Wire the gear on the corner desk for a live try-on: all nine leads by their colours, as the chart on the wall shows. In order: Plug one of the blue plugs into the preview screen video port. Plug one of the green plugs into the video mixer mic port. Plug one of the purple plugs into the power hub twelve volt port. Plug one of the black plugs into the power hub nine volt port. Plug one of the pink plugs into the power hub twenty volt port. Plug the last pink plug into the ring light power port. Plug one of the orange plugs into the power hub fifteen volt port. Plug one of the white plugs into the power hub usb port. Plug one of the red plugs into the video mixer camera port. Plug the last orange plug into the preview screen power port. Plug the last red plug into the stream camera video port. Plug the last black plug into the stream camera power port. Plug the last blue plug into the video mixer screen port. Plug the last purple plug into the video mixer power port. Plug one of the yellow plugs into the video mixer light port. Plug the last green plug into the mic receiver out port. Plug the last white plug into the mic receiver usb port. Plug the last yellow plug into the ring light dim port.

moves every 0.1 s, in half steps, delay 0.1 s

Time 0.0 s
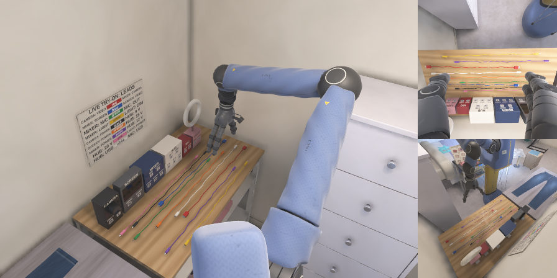C538 R524715528500600499441500419152t500408677i515590678m485590678e597600448

R501496496
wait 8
R508496497t500501500i500499500m500499500
R545496498t500509500i500491500m500491500
R577494496t500512500i500488500m500488500
R561494494t500511500i500489500m500489500
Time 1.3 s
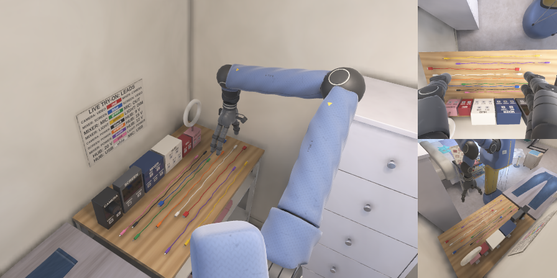C538 R533715528500600500441500419143t500416677i515582679m485582679e603601445

R523494495t500508499i500490499m500490499
Rt500507499i500489499m500489499
Rt500506500i500489500m500489500
Rt500506500i500488500m500488500
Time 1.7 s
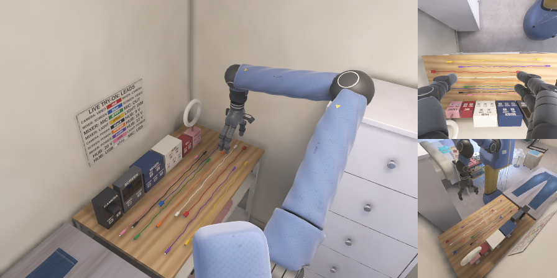C538 R535715528500600499441500419120t500426677i515568678m485568678e604601444

Rt500507500i500488500m500488500
R505494495t500508500i500488500m500488500
R505492495t500508500i500488500m500488500
R503492494t500509500i500488499m500488499
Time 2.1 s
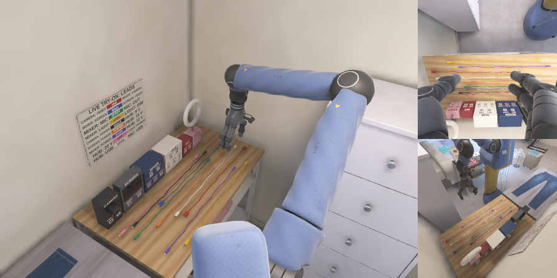C538 R536715528500600500441500419100t500433677i515556678m485556678e605601444

Rt500509500i500488494m500488494
Rt500510500i500488488m500488488
Rt500510500i500487484m500487484
Rt500510499i500489488m500489488
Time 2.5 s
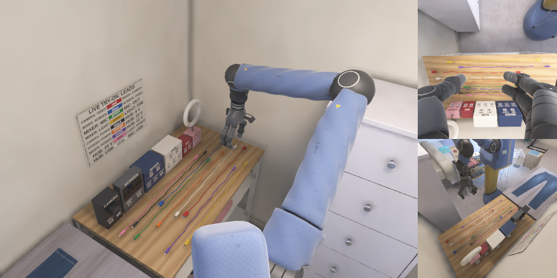C538 R536714528500600500441500419073t500444677i515540670m485540670e605601444

Rt500511491i500490493m500490493
R501494496t500512487i500492498m500492498
R501486496t500512484e497496506
R501476496t500511489e497484508
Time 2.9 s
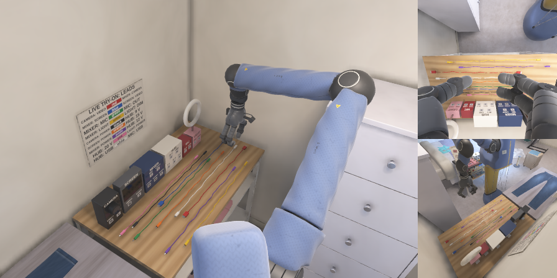C538 R536713528500600499441500419043t500462664i515527660m485527660e605600444

R499466496t500509494i500499500m500499500e497474508
R499458496t500507499e497468508
R501450496t500497504i500498499m500498499e495462505
R500444498t500504500i500492497m500492497e496458503
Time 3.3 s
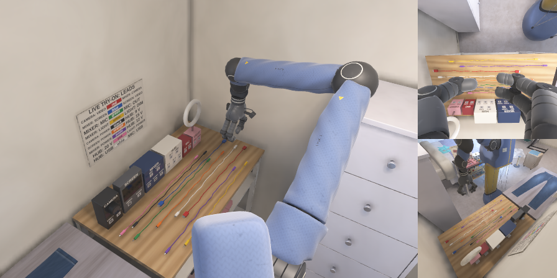C538 R536706528500600500441500419033t500470659i515526660m485526660e605594444

R501446496t500503499i500501500m500501500e495460505
R501452496i500502501m500502501e497462508
R501452496e497462508
R500454498e495462507
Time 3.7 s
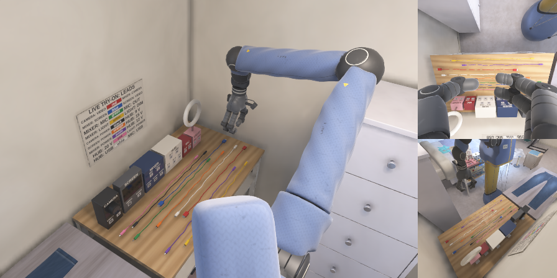C538 R536696528500600500441500419030t500472659i515525660m485525660e605584443

R500452498e495462505
R501456496e497466506
R501456494e497468508
R501458496e497468508
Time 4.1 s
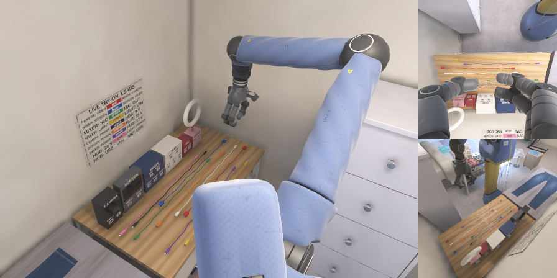C538 R536687528500600500441500419030t500473659i515526660m485526660e604575443

R501460496e497468508
R501460496e497468508
R501456496e497466508
R501454496e497464508
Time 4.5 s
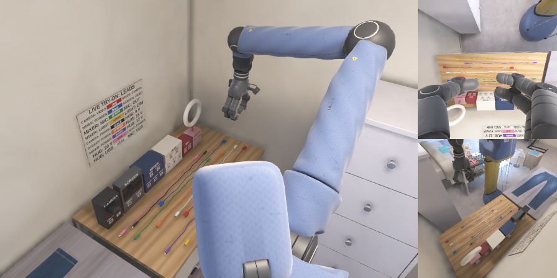C538 R536678528500600500441500419030t500473659i515526660m485526660e605567443

R501454496e497462508
R501454496e497462508
R501454496e495462507
R501452496e495462507
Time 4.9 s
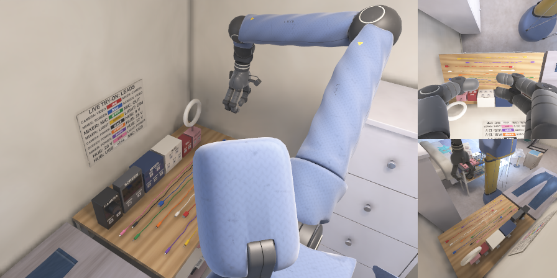C538 R536668528500600500441500419030t500473659i515526660m485526660e605555443

R501452496e497462508
R501454496e497464508
R501458496e497466510
R501468496e498472512
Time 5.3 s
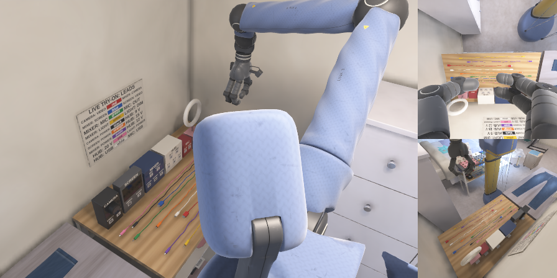C538 R536660528500600500441500419030t500473659i515526660m485526660e605548443

R501478496e497482510
R501488496e497496508
hold
hold
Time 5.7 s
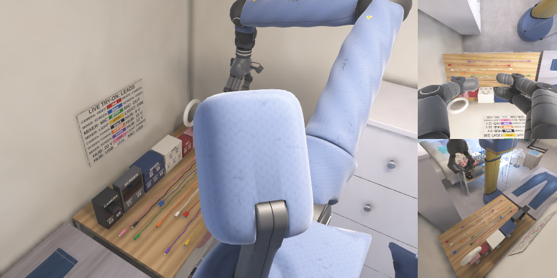C538 R536657528500600500441500419030t500473659i515526660m485526660e605543444

hold
hold
B500497502
B500493504
B501488506
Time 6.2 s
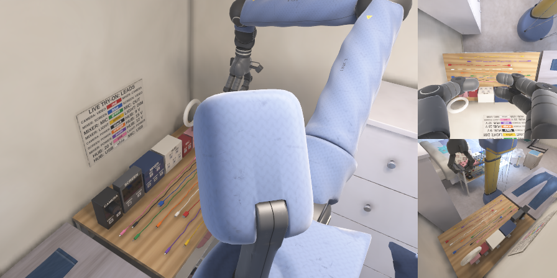C538 R535656528500600500442500419030t500473659i515526660m485526660e605543444

B501484509
B501481511
B502478513
B502474514
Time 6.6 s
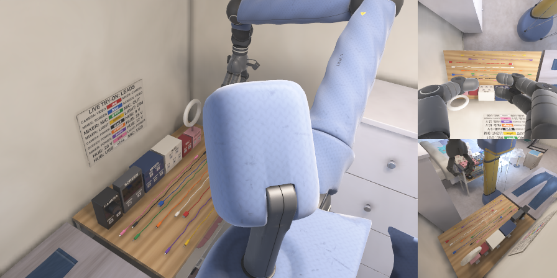C538 R533657535500600499444500417030t500473659i515526660m485526660e604543452

B502471516
B502468518
B503466519
B503463520
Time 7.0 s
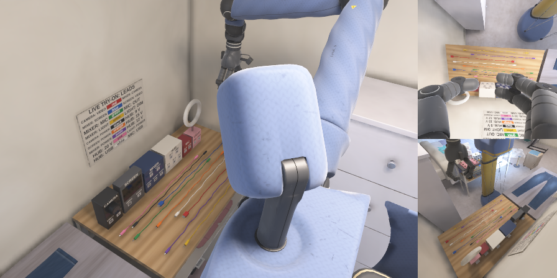C538 R527656546500600500448500415030t500473659i515526660m485526660e603543466

B503461521
B503460523
B503460523
B503460523
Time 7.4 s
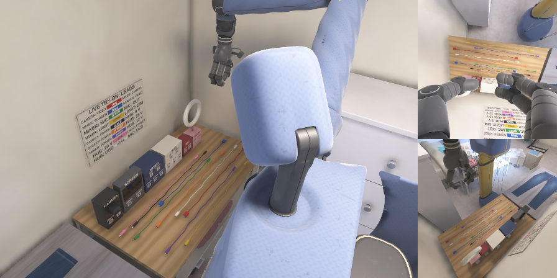C538 R518657562500600499454500411030t500473659i515526660m485526660e598543490

B503459523
B503459523
B503460522
B503461522
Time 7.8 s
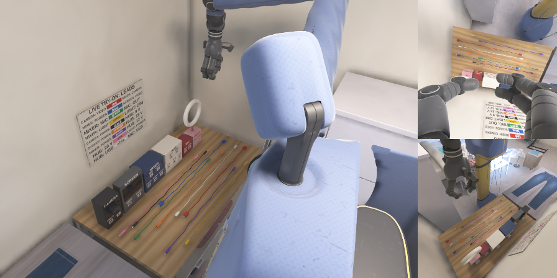C538 R508657576500600500461500408030t500473659i515526660m485526660e593543509

B503463521
B503465519
B502467518
B502470517
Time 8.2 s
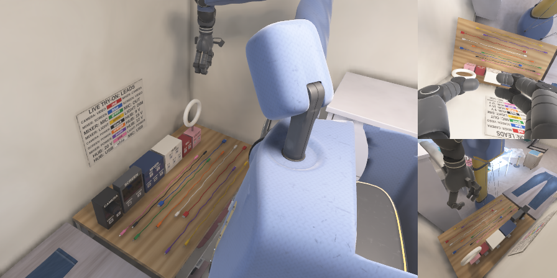C538 R500657587500600500465500406030t500473659i515526660m485526660e589543522

B502473516
B502476514
B501479511
B501483509
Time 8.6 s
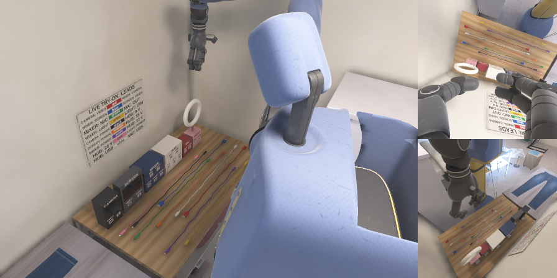C538 R492657595500600500470500405030t500473659i515526660m485526660e584543537

B501487507
B501491505
hold
hold
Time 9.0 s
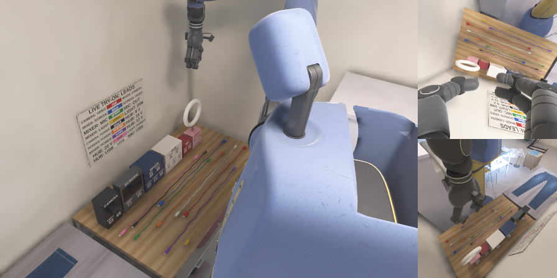C538 R489657599500600500472500404030t500473659i515526660m485526660e582543542

hold
hold
hold
hold
